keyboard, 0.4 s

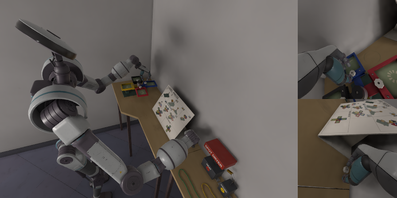R 372 996 721, 44 90 1, -4 1 100, 21, tips 21 29 153, 23 87 155, 9 54 93. L -12 863 1447, -1 100 0, -97 -1 -25, 28, tips 21 -34 153, 34 -83 155, 9 -82 154. Base. Camera 1019, 2 62 78, 100 -3 0

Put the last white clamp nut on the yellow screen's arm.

R> x9 thumb 0 7 0 index 0 -4 0 L> x1
